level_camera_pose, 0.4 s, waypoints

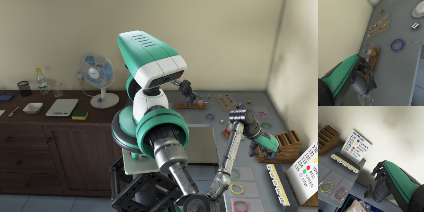R 363 705 745, 1 100 1, 100 0 -7, 17, tips 17 24 106, 17 69 108, 6 43 74, -10 40 66, -21 39 60. L 166 934 1497, -21 96 18, -66 0 -75, 5, tips 18 -32 107, 18 -60 108, 7 -44 64, -10 -42 58, -22 -41 52. Base. Camera 1022, -2 53 85, 100 3 0
R591676436501600501600500493017t500500500i500500500m500500500r500500500l500500500 L542734624479596518434500425005t500500500i500500500m500500500r500500500l500500500 B500500500

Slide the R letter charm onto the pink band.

L524736648473596507477501403000t500498498i501504498l501500501
